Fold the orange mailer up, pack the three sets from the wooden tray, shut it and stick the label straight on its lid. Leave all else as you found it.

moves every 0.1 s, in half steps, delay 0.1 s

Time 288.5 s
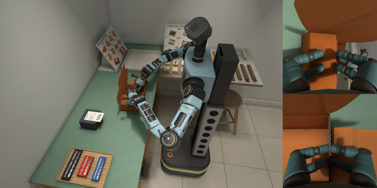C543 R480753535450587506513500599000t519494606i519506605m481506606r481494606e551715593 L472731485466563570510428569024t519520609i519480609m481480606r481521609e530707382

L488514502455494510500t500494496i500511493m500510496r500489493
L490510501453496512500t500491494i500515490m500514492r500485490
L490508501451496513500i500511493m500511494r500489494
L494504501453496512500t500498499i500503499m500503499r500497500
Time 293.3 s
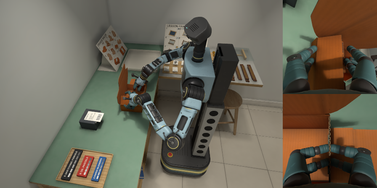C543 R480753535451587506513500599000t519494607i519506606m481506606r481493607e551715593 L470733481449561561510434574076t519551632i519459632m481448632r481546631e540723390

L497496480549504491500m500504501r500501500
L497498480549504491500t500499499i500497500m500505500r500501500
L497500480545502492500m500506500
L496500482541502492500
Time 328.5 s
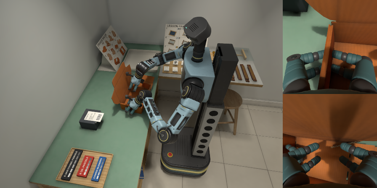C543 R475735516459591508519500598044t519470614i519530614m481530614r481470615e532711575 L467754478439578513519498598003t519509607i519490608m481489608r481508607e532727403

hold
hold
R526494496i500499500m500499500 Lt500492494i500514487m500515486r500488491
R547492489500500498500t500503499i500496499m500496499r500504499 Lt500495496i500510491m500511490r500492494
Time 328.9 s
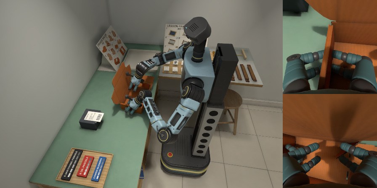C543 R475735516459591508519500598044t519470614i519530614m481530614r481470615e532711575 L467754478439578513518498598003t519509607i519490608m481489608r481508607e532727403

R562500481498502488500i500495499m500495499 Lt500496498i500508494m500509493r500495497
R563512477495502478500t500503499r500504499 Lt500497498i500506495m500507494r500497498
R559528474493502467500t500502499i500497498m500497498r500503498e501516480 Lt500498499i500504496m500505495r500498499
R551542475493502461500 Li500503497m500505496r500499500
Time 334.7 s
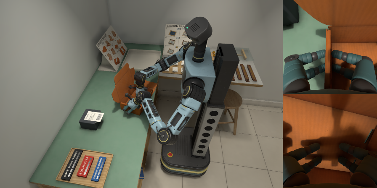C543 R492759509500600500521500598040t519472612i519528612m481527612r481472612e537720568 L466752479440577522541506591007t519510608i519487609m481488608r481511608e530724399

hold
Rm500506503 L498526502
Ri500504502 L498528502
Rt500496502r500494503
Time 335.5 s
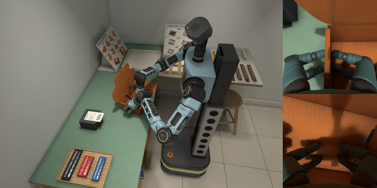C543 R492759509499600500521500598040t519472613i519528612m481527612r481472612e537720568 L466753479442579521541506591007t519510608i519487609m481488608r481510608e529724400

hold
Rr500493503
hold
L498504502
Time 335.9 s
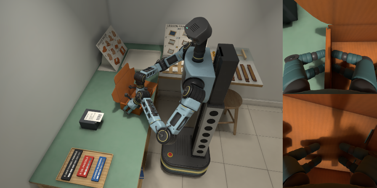C543 R492759509500600500521500598040t519472612i519528612m481528612r481472612e537721568 L466753479443579521541506591007t519510608i519487609m481488609r481511608e529724400

L496504503501500506500
Ri500505503 L494506503503502510500
L494510503504502512500
L494518503
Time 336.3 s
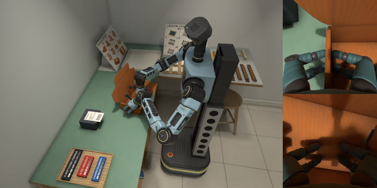C543 R492759509500600500521500598040t519472613i519528612m481528612r481472612e537721568 L466752479441578521541506591007t519510608i519487609m481488608r481511608e530724400

Ri500505502m500507503 L496524503
Rt500497501 L496528503
L496528503
L494528503
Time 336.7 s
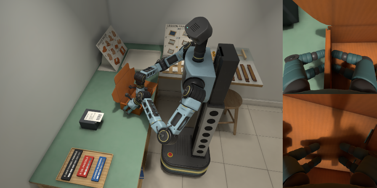C543 R492759509499600500521500598041t519471613i519528613m481528612r481472613e537720568 L466753479440577521541507591007t519510608i519487609m481488608r481511608e530724400

L494528503
L494528501
Ri500504502 L494530501
L496502501500500500500
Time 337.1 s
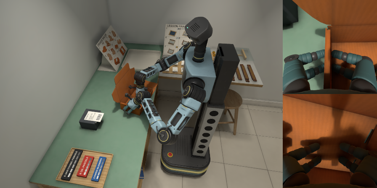C543 R492759509500600500521500598041t519471613i519528613m481528612r481472613e537720568 L466753479441578521541507591007t519510608i519487609m481488608r481511608e530724400

Rr500494502
hold
hold
hold
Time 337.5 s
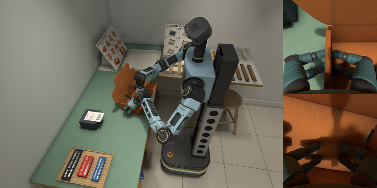C543 R492759509500600500521500598041t519472613i519528613m481528613r481472612e537721568 L466753479442579520541507591007t519510608i519487609m481488608r481511608e529724400

hold
Rt500498500m500506503
L496506503503502506500
Ri500503501 L496510503505502509500
L496516503
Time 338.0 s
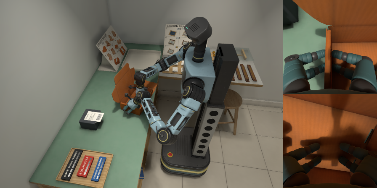C543 R492759509500600500521500598041t519472612i519529613m481528613r481472612e537720568 L465753479441578521541506591007t519510608i519487609m481488608r481511608e530724400

Rr500494502 L496522503
L496526503
L496528503
hold
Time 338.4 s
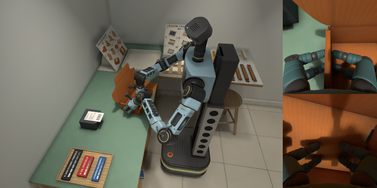C543 R492759509500600500521500598041t519472612i519528613m481528613r481472612e537720568 L465753479440577522541506591007t519510608i519487609m481488608r481511608e530724400

L496528503
L496528501
Rr500495502
L496528501
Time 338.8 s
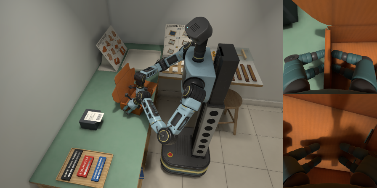C543 R492759509500600500521500598041t519472612i519528613m481528613r481472612e537720568 L466753479441578521541506591007t519510608i519487609m481488608r481510608e530725400

L496502501500500500500
hold
Rm500505502
L498502502r500499499
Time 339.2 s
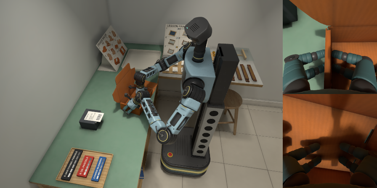C543 R492759509500600500521500598041t519472612i519529613m481528613r481472612e537720568 L465753479443579520541506591007t519510608i519487609m481488608r481511608e529725401

hold
Ri500502500
L498504502503500506500
L498506502503500508500
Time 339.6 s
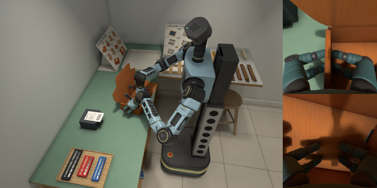C543 R492759509500600500521500598041t519472612i519528613m481528613r481472612e537720568 L465753479442579521541506591007t519510608i519487609m481488608r481511608e530725400

L498510502503502510500
L498516502503502508500
L498522502
L498526502
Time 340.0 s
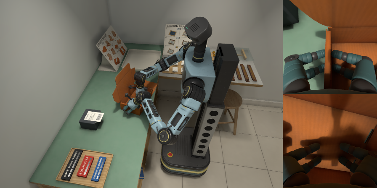C543 R492759509500600500521500598040t519472612i519528612m481528612r481472612e537720568 L465753479440577522541506591007t519510608i519487609m481488608r481511608e531725400

L498528502
Rt500498500
L498528500
hold
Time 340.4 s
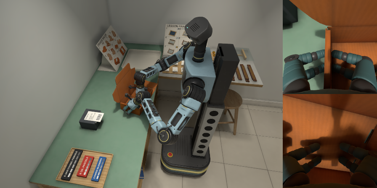C543 R492759509500600500521500598040t519472612i519528612m481528612r481472612e537720568 L465753479441578522542506591007t519510608i519487609m481488608r481511608e530725400

L496528501
hold
hold
hold
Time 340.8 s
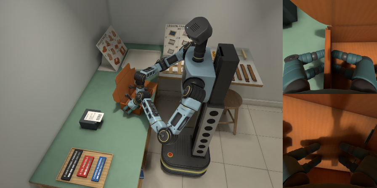C543 R492759509500600500521500598040t519472612i519528612m481528612r481472612e537720568 L466753479441578521542506591007t519510608i519487609m481488608r481511608e530725400

R500504500 Lt500499500i500505497m500504498r500497499
R500490500t500502498i500498498m500500499r500500499 Lt500495496i500511492m500510493r500492494
R500460502m500498498r500502498 L496520501505500507500t500491493i500517486m500515487r500486488
R500426502t500508497i500492497m500492497r500508497 L496514501503500506500t500491492i500518484m500517485r500485486
R500400500503500510500t500503498i500497498 L496508501503500506500t500492493i500517485m500516486r500485487
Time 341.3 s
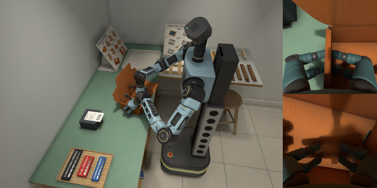C543 R492756509500600500521500598037t519474611i519526611m481527611r481473611e537720568 L465754479442579521542506591003t519508606i519489608m481490607r481509607e530725400

R502392500508500517500t500503499i500497499m500498498r500502498e466456503 L496502501503500506500
R500398502512500527500t500502500i500497499m500497499r500503499e461442513 L494498501503500504500
R501414508512498531500t500505498i500492496m500492496r500508496e465436527 L494492499
R502436528506498527500t500501499i500499499m500499499r500501499e488452546 L498492498502496502500
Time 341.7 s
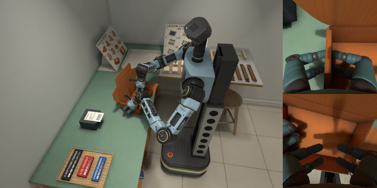C543 R491739510490599504521498598027t519479609i519522609m481521609r481479609e532715569 L465753479443579521541506591003t519509606i519489607m481490607r481509607e530725401

R501456550495496519500t500500501i500500501m500500501r500500501e513472567 L501494496500492502500
R498474573486494512500t500499501m500502501r500498501 L505496495500484502500
R495488583481494509500r500499501 L505500493498478502500
R492496590481494507500 L505500491500474502500
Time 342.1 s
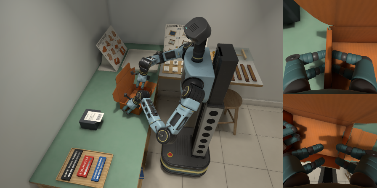C543 R491732517479598501519503598024t519480609i519520609m481520609r481480609e532709578 L464752478441579518537506593003t519509606i519490607m481490608r481509607e530725401

R492500590481494507500 L505500491498470502500
R492504590479492507500 L505498491500470502500
R490510586478492505500 L507500493498472500500
R486518577475492497500 L505500493498476500500
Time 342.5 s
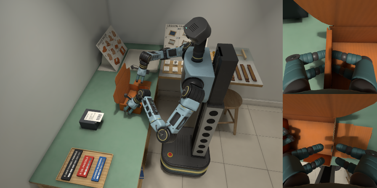C543 R489732531476596489515515598024t519480609i519520609m481520609r481480609e543709592 L465752477438578509522506597003t519509606i519490607m481490608r481509607e530727404

R481526565474492489500 L505502495498482500500
R475536556473492483500 L504506497
R472544546471492480500 L502512498
R471548542470492476500 L502516498
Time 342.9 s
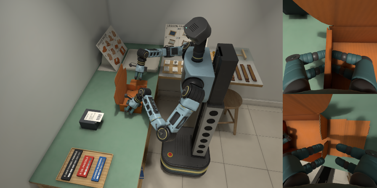C543 R486736541482595474511528595024t519480609i519520609m481520609r481480609e553708599 L465753476438578503513507599003t519509606i519490607m481490608r481509607e531729407

R475548536470492476500 L502516498
R481536525479494483500
L502514498
hold
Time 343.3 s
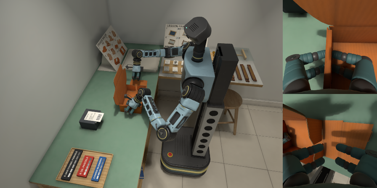C543 R483743547495591460512541591024t519480609i519520609m481520609r481480609e554710599 L465754476439579502512507599003t519509606i519490607m481490608r481509607e531729408

hold
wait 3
R500500498
R498500498
hold
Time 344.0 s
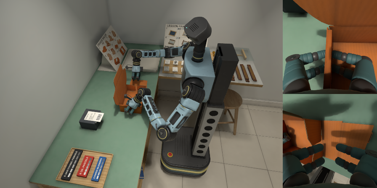C543 R482744547495591459512541590024t519480609i519520609m481520609r481480609e554710598 L465754476439580502512507599003t519509606i519490607m481490608r481509607e530729408

hold
R500500498
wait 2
R508508531508502499500
R519516562516502498500e524480527
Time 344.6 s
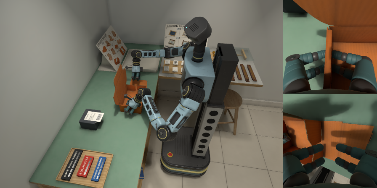C543 R482744547495591459512541590024t519480609i519520609m481520609r481480609e553710598 L465754476439580502512507599003t519509606i519490607m481490608r481509607e530729408

R524526588522504497500
R527532593522504497500
R523550580520504497500
R516566558516504498500
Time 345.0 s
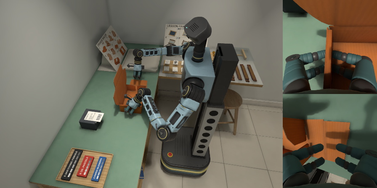C543 R486748560496595469514531594024t519480609i519520609m481520609r481480609e558707603 L465754476439580502512507599003t519509606i519490607m481490608r481509607e530729408

R511564535
R504550518
R503530506
R502518498
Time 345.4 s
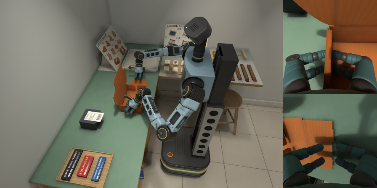C543 R487758566496596474516526595024t519480609i519520609m481520609r481480609e562708604 L465754476439580502512507599003t519509606i519490607m481490608r481509607e530729408

R500508486
R496504474
R496502470
R496502472494500501500
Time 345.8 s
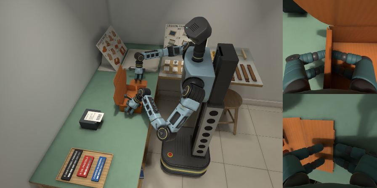C543 R487759564496597474516526595024t519480609i519519609m481520608r481480609e562709604 L465754476439580502512507599003t519509606i519490607m481490608r481509607e530729408

R497498480482500502500m500501501
R498496488470500504500i500501501
R501492490462500505500
R501488490458500506500m500499501
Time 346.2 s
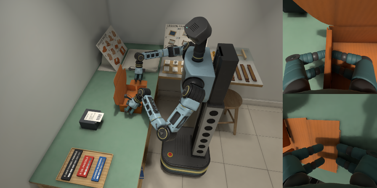C543 R487758562495594466515535593025t519480609i519521609m481521609r481480609e562709603 L465754476439580502512507599003t519509606i519490607m481490608r481509607e530729408

R501482492460500505500m500498501
R499476490466500505500i500498500
R498470488475500506500i500496500m500496500
R496464486480500505500i500495499m500495499
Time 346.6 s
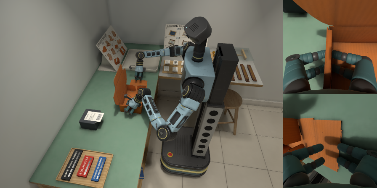C543 R487756562492585448514553584028t519480609i519523610m481524611r481480609e566710604 L465754476439580502513507599003t519509606i519490607m481490608r481509607e531729408

R497460480486500504500m500494498
R496458474488500502500i500494498m500493498
R496462468490500501500i500493497m500493497
R495468464m500493498
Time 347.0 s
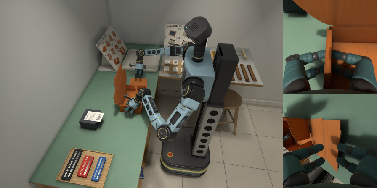C543 R487749561490581442513559580026t519480609i519522610m481522610r481480609e567709605 L465754476439580502512507599003t519509606i519490607m481490608r481509607e531729408

R496478468494498501500i500495499m500494499
hold
hold
Ri500501502m500500502
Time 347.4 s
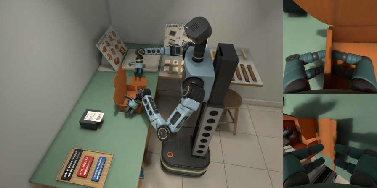C543 R486745557490580440512561579020t519480609i519516606m481516606r481480609e566709605 L465754476439580502512507599003t519509606i519490607m481490608r481509607e531729408

Ri500503503m500502503
Ri500504504m500503504
R499506494500500500500i500505504m500504504
R501516510512500498500i500505504m500504504
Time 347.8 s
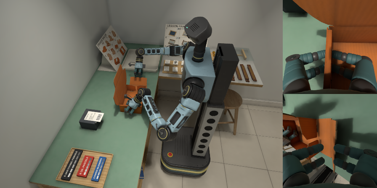C543 R486745557490579440512561578020t519480609i519516607m481516607r481480609e566709605 L465754476439580502512507599003t519509606i519490607m481490608r481509607e531729408

R504532528526500496500i500506504m500505504
R505552538535500493500i500505504m500504504
R505564540540500495500i500504503
R504558530536500495500i500501501m500501501
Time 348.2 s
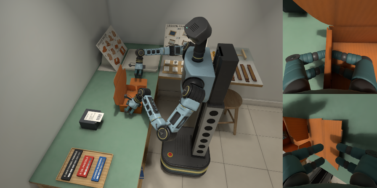C543 R487751562492587451514550586026t519480609i519521611m481521611r481480609e565708605 L465754476439580502512507599003t519509606i519490607m481490608r481509607e531729408

R504546514528500496500i500499498m500499498
R501526492508500499500i500498498
R496510472490500501500t500498500i500501498m500501498r500497500
R494498458476500503500
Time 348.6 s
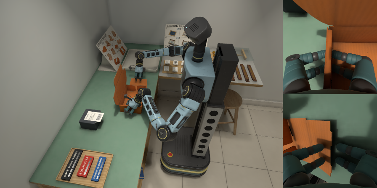C543 R487758564494592461514539591025t519480609i519521610m481521610r481480609e564709604 L465754476439580502512507599003t519509606i519490607m481490608r481509607e531729408

R493490452468500504500t500496500i500504500m500504500r500496500
R493484450466500505500
R493476452466502505500t500496502i500505502m500504502r500496502
R494462456469500506500i500503501
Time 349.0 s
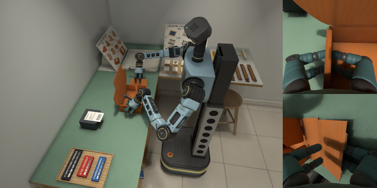C543 R486756557492585447513553583033t519476609i519524609m481524609r481476609e565711603 L465754476439580502512507599003t519509606i519490607m481490608r481509607e531729408

R495446460473500506500t500497502i500503502m500503502r500497502e502498502
R495432464473502506500t500498502i500502502m500503502r500498502
R495422464471504508500t500495504i500505505m500505505r500495504
R495418462469506510500t500496503i500505504m500505504
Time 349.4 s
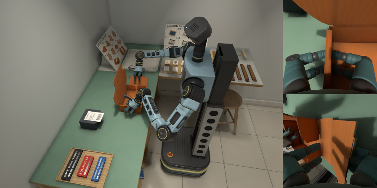C543 R485748550489575435512566574040t519472612i519528612m481528612r481473612e565712603 L465754476439580502512507599003t519509606i519490607m481490608r481509607e531729408

R494418456470510514500i500504503m500505503
R493426448470516518500i500503502
R492436445470520520500
R492450441473524522500i500499500m500501500
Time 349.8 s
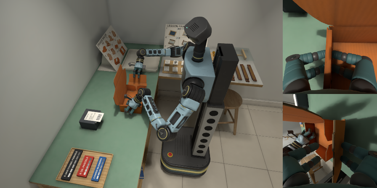C543 R484735543479562425510578562048t519469615i519533616m481533616r481469615e567712604 L465754476439580502513507599003t519509606i519490607m481490608r481509607e531729408

R492460439475526522500i500498499
R492472441479526521500m500500499
R492482443484526518500t500503497i500496496m500501500r500503497
R489492449494524515500t500504499i500495499m500495499r500505499
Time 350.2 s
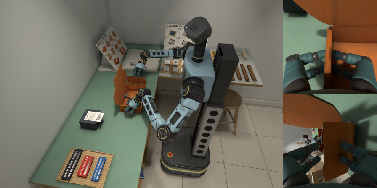C543 R482728534462549422508586550046t519469615i519532615m481532616r481469615e573714603 L465754476439580502512507599003t519509606i519490607m481490608r481509607e531729408

R488500455502520512500t500505498i500493498m500492497r500508497
R489506463511516509500t500505498i500493498m500490496r500508497
R490510471519514505500t500504497i500494497m500492496r500507496
R491510477525510503500t500504498i500494496m500493496r500505497
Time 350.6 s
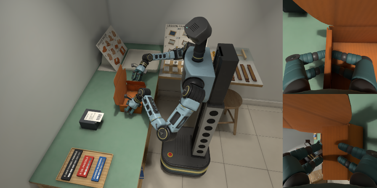C543 R480728528451548427508586551033t519475612i519524613m481525612r481477611e574716602 L465754476439580502512507599003t519509606i519490607m481490608r481509607e531729408

R490510483529508502500t500504496i500493494m500493495r500505495
R488512489532506500500t500500499i500501498m500501499r500498499
R489512493536506499500t500501499i500500499m500500501r500500501
R491512495540506499500t500501501i500501501r500499501
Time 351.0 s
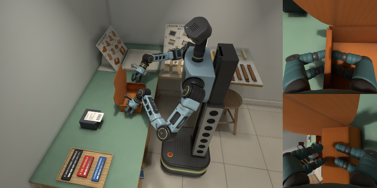C543 R478730526448558437510577563025t519478609i519520608m481519607r481480608e569716601 L466754476439580502512507599003t519509606i519490607m481490608r481509607e531729408

R492512497544506498500t500505500i500497500m500499502r500503500
R490512499544504500500t500503499i500495498m500497499r500505498
R490512501544504500500t500506496i500489494m500491495r500511494
R492508501532504500500t500508494i500486491m500487492r500514492
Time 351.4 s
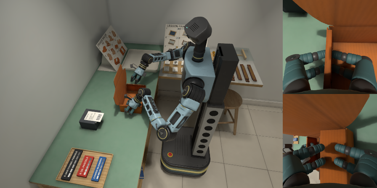C543 R477732526447571454512561579018t519482608i519517608m481516608r481483607e562716598 L466754476439580502512507599003t519509606i519490607m481490608r481509607e531729408

R496504501t500506497i500491495m500491495r500509496
Rt500497503i500507505m500507505r500492507
Rr500486510
Rr500485510
